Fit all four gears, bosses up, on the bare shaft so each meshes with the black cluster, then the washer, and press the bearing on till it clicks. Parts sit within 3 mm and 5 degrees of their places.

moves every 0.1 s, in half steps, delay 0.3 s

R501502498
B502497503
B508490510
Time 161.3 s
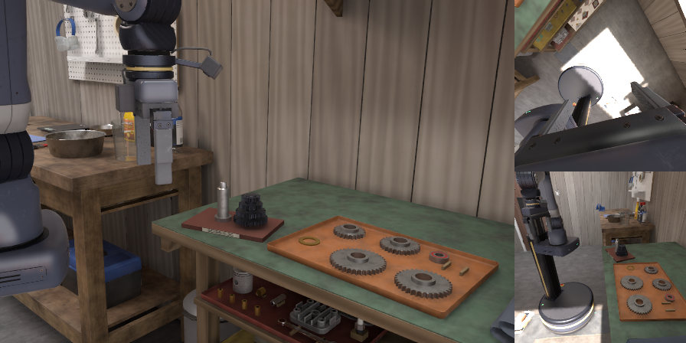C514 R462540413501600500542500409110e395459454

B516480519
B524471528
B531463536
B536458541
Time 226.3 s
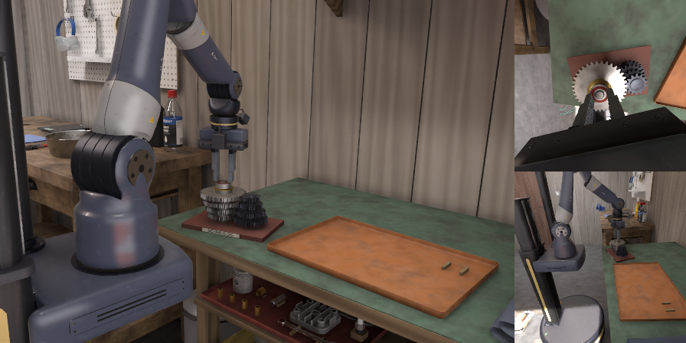C514 R479576535500600500597500474022e450461480

R497508501
R497514501
R499518502
R499522502
R499526502
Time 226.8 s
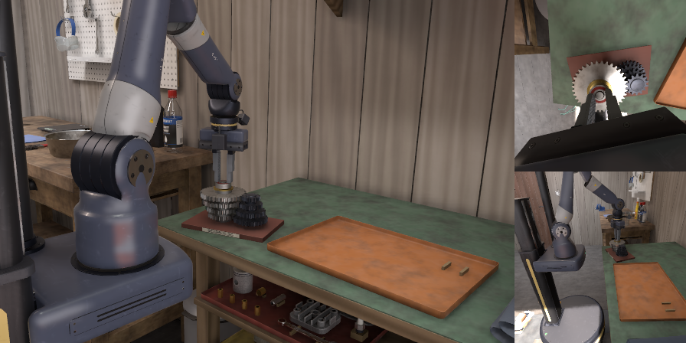C514 R479576535500600500597500474021e450461480

R499528502
hold
hold
R499518502
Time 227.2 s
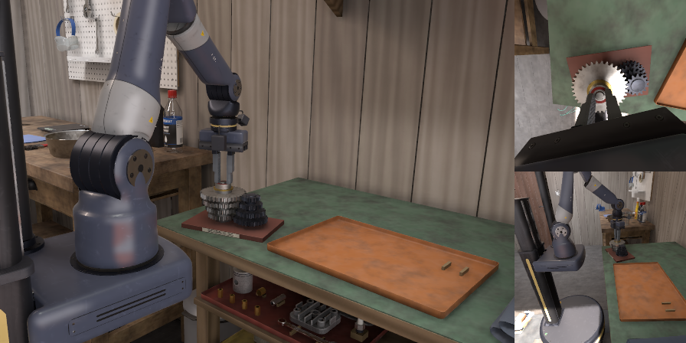C514 R479577535500600500597500474020e450462481

R499508502
R499502502
R499496502500500500526
hold
hold
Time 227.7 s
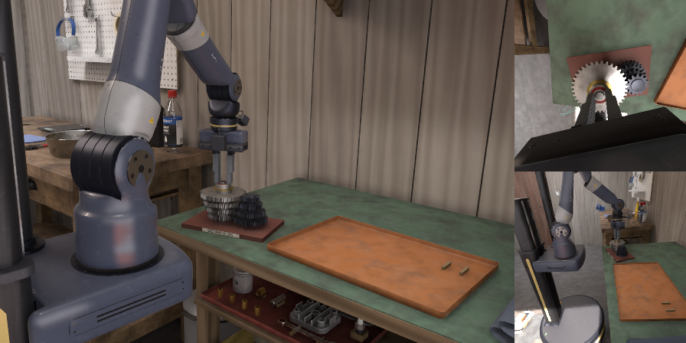C514 R479577535500600500597500474021e450462481

hold
hold
hold
hold
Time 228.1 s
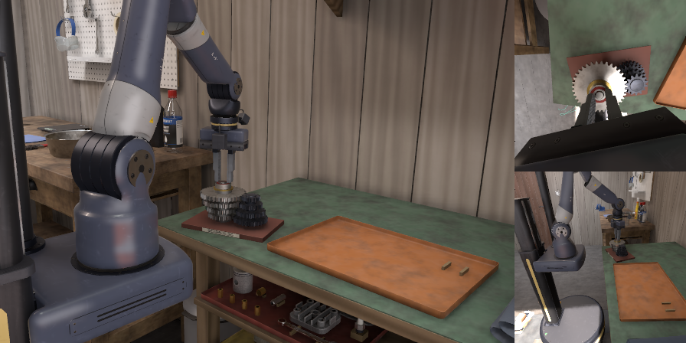C514 R479576535500600500597500474021e450461480

hold
hold
R497508501
R497516501
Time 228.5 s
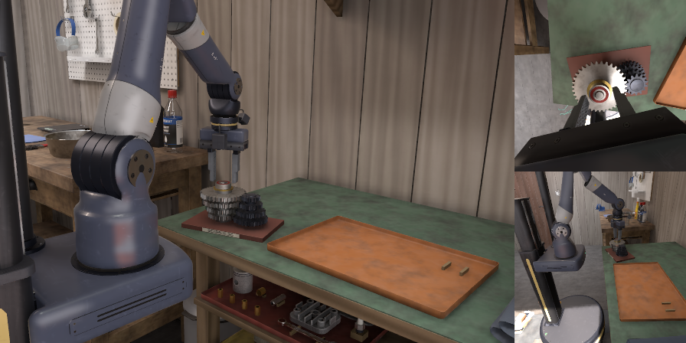C514 R479576535500600500597500474046e450461480

R497516501
R497512501
hold
hold
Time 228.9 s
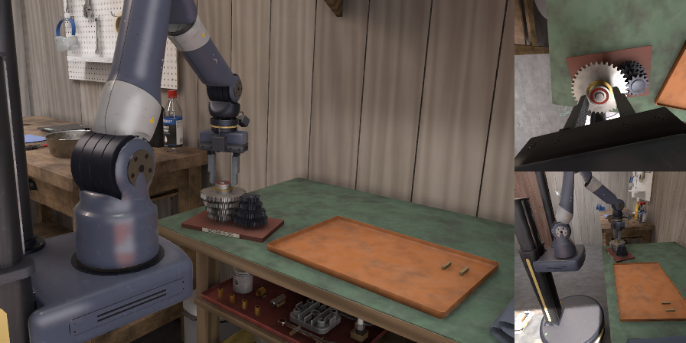C514 R479578535500600500597500474046e450462481

R497502501500500500482
hold
hold
hold
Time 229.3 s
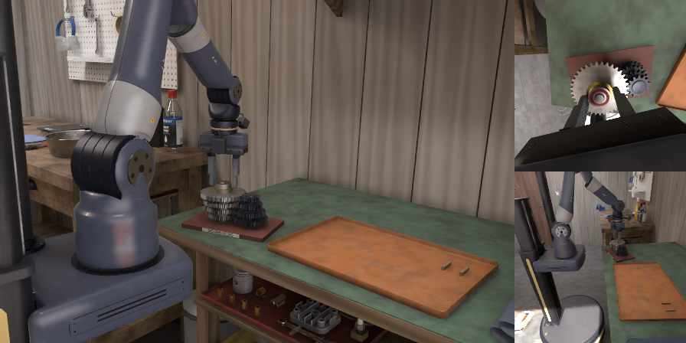C514 R479579535500600500597500474046e450462482

hold
R499498502
R499494502
hold
hold
R497502501
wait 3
R497502501500500500513
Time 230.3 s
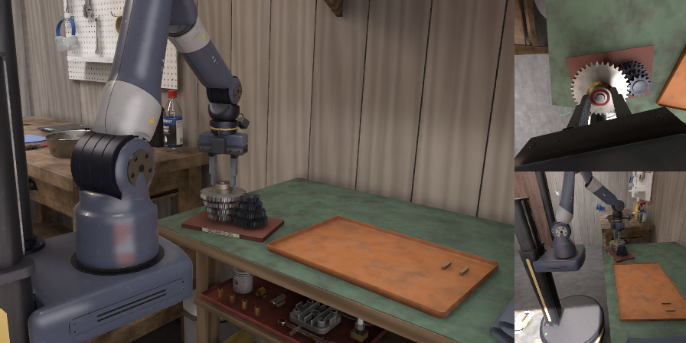C514 R479579535499600500597501474039e450462482

hold
hold
hold
R498492499
R498468499
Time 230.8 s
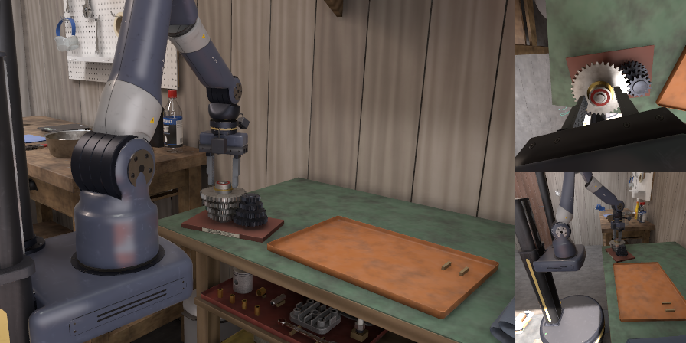C514 R479579535499600500597501474052e450462482

R497442497500500500508
R493424491
R489420483
R487424482
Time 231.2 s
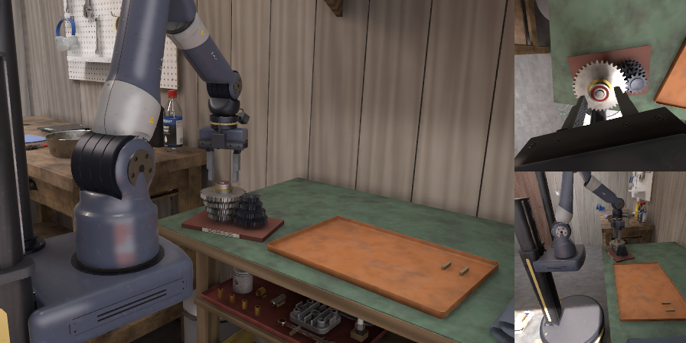C514 R479574535499600500597501474052e449461480

R490438488
R494454493
R497472497
R497488501
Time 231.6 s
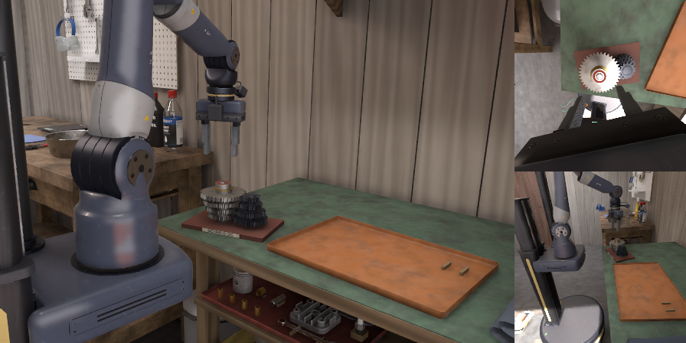C514 R477557531499600501597501474060e444457468

hold
R497504501
hold
hold
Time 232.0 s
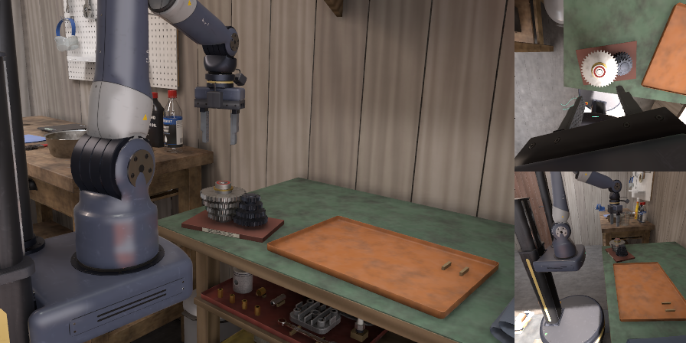C514 R476551531499600500597501474060e441457464

hold
hold
hold
hold
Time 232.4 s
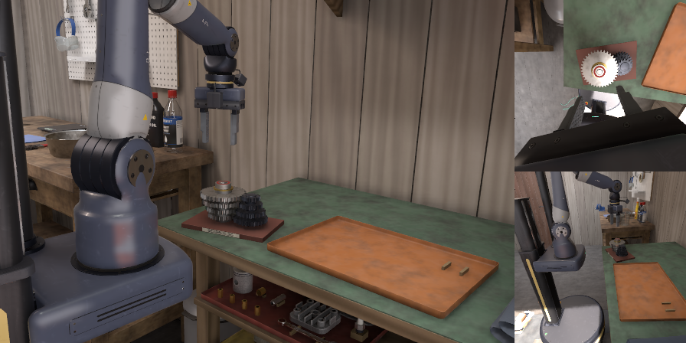C514 R476551531499600500597501474060e441457464

hold
hold
hold
hold
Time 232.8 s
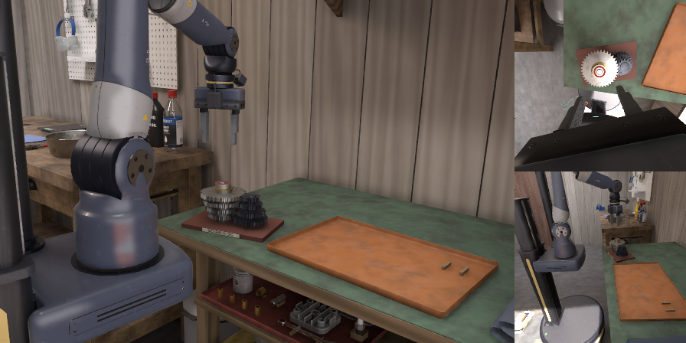C514 R476551531499600500597501474060e442457464

done
